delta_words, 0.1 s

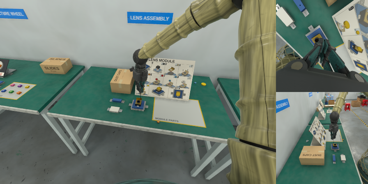R 13 524 639, 0 100 0, 86 0 51, 2. Base. Camera 667, 0 65 76, 100 0 0

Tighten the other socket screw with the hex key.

R right 5 down 1 away 1 cw 28 close 1 B500500500
